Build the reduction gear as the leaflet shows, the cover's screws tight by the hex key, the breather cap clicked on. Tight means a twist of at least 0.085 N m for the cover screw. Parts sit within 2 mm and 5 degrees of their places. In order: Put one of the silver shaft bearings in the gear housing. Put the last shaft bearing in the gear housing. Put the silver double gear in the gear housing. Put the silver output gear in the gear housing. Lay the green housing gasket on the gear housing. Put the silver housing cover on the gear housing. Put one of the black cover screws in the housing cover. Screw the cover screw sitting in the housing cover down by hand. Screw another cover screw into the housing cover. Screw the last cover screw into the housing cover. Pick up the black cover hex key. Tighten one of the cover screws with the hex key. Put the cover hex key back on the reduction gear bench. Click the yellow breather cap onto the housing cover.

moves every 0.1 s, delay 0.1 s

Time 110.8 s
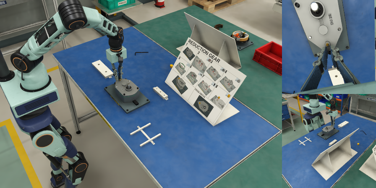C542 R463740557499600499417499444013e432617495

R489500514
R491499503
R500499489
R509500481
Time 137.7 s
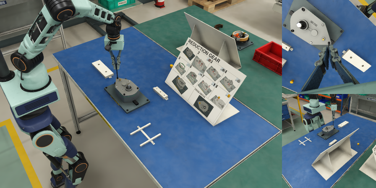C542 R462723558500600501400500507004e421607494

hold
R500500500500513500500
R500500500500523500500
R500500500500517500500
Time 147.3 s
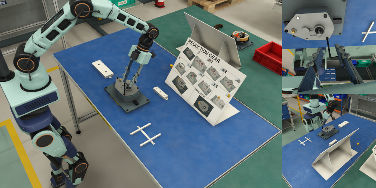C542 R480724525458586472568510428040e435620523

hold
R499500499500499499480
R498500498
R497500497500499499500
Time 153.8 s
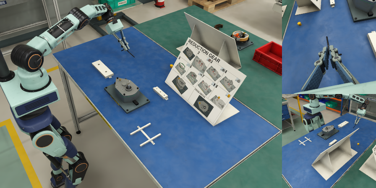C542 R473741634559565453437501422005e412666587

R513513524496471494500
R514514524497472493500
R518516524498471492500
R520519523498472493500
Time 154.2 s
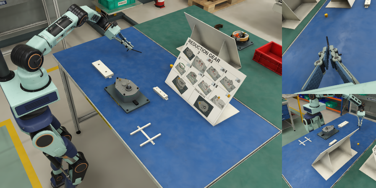C542 R479747643579556476470501404005e412661586

R520520519499476494500e509499494
R518520515500481496500
R511516509500488498500
R505510503500494499500
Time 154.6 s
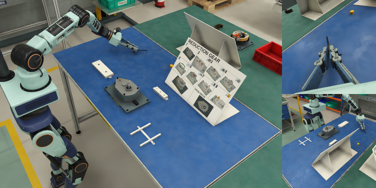C542 R486755650587550498498500400005e414663585

hold
R501501499
hold
hold
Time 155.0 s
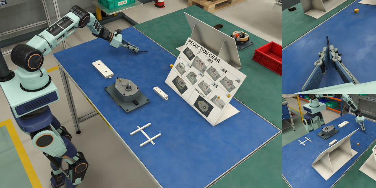C542 R487756650587550500500500400005e415663585

R500500500
R500501500
R500503500
R500505500
R500506500
R501505500
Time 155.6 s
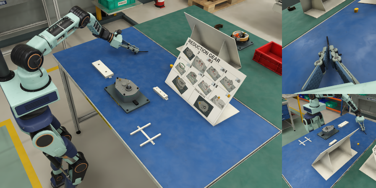C542 R487758650587550500500500400005e414664585

R501505500
R500505500
R500500500
hold
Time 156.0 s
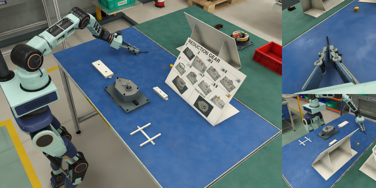C542 R487758650587549500500500400005e414665585

hold
hold
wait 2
R500500500500500500516
hold
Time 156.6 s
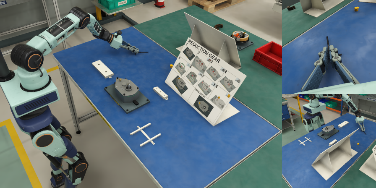C542 R487758650587550500500500400005e414665585

hold
hold
hold
hold
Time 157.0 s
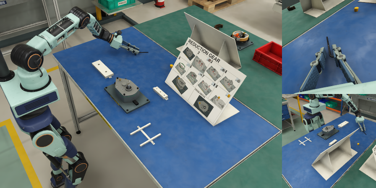C542 R487758650587550500500500400022e414665585

R500498500
R502493499500500500538
R508486494
R516482488500501501500
R528483479
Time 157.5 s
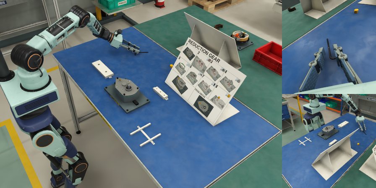C542 R489754648587550500500500400040e416659583

R537486472500501502500
R542489467500502502500e523485477
R545491465500502502500e524489476
R547495464500502502500e523493476
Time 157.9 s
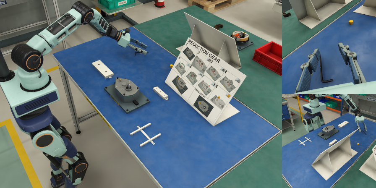C542 R505748636586552498498500400060e425653573

R547497465500502502500e521497477
R546500464
R546501464500501501500
R543503467500501502500
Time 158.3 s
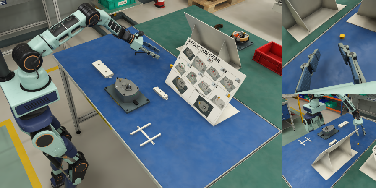C542 R526747620584554496495500400060e434652564

R540504469501502502500
R530504477
R519503486e509507490
R508502494
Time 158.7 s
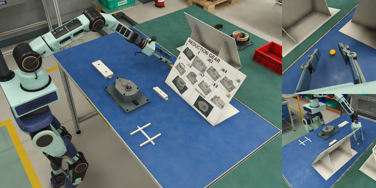C542 R542749608583556495493501400060e439656558

hold
R500499501500500500500
hold
R500500500
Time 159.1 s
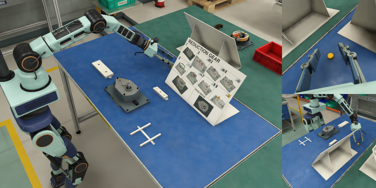C542 R543749607583556495493501400060e440656558

R500501500500500500476
R500505500
R500510501
R500515501499500500500
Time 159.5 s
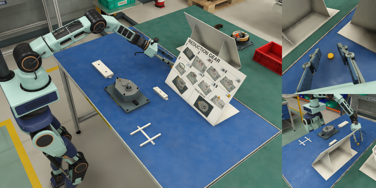C542 R543751607583556495493501400041e440658558

R499517501
R500513501
R500507500
hold
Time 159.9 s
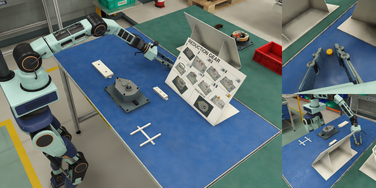C542 R542757608583556494493500400036e440662560

hold
R500500500
hold
R500500500500500500464
hold
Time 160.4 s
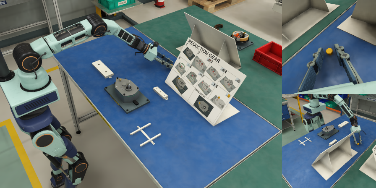C542 R542757608583556494493500400035e440662560

hold
hold
hold
hold
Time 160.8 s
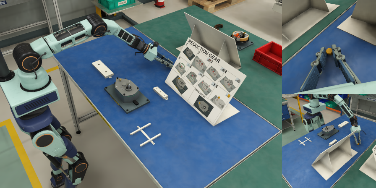C542 R542757608583556494493500400019e440662560

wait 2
R500497500
R499493499
R494485495500501500500
R486479489500503500500
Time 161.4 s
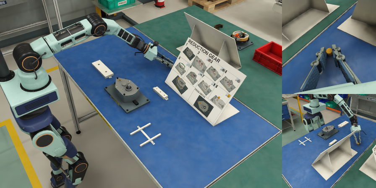C542 R542755607583556494493500400019e439658559

R473477481500506500500e494463491
R461478473500508501500
R453480467499510501500
R451483465499511500500
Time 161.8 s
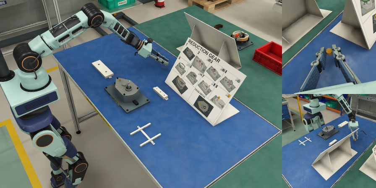C542 R529745598582556488485501401019e435640555

R449486465499511500500e484468495
R449487464499511501500e485471493
R449488464499511501500e484474495
R449489464499512501500e484476496
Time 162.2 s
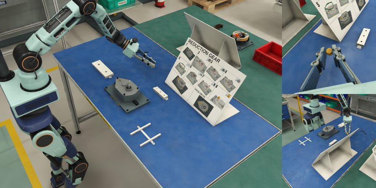C542 R506738583580556476471501404019e427626552

R448490464498512501500e484479497
R448491464499511500500e484480497
R447492464499511500500e484482497
R449493465499511501500e485485497
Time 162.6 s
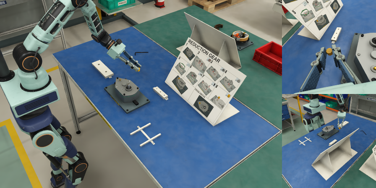C542 R484734567575556465457500410019e420616551

R455498469499511501500e489491500
R462502473499509500500e493496502
R475505483499506500500
R488505492
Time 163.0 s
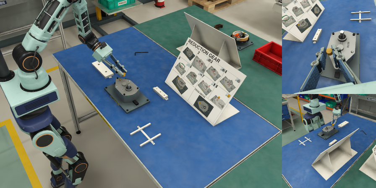C542 R466733555570555455446500416019e416614551

R495505497499502501500
hold
hold
hold
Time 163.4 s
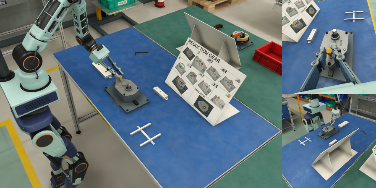C542 R464734554569555453444499417019e417615552

R500500500501500500500
R500501500
R499503500501500500500
R499505501502500499500
R499505501
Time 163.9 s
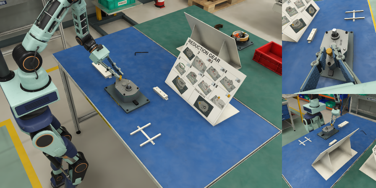C542 R463736554569556454444501417019e417615552

R500505500
R500505500
R500505501
R500505501
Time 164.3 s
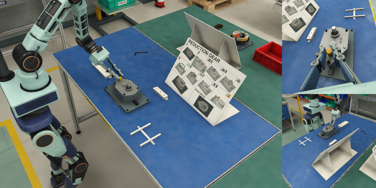C542 R463738554569556454444501417019e418617553

R500506500
R500506500
R500508500
R500508501
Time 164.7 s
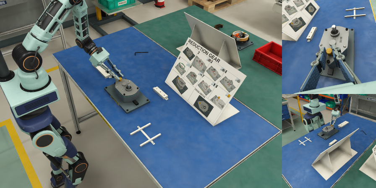C542 R463739554570555454444501417019e419618554

R501501500500500500500
R501501500501500502500
hold
hold
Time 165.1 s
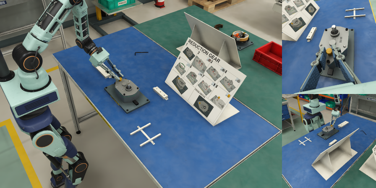C542 R463739554569556454444501417019e418618554

hold
hold
R500499500501499500500
R500498500
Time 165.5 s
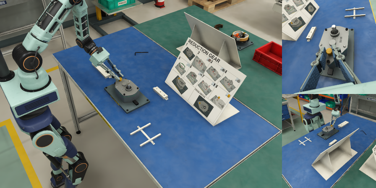C542 R463739554569556455445501417019e418617554

R500497500
hold
hold
R500500500500500500500
hold
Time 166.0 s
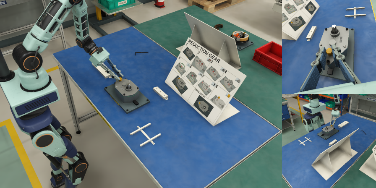C542 R463739554569556455445501417019e418617553

hold
hold
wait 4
R500500500500500500521
hold
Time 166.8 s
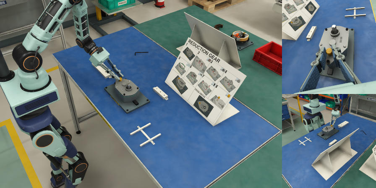C542 R463739554569556454445500417019e418617553

hold
hold
hold
hold
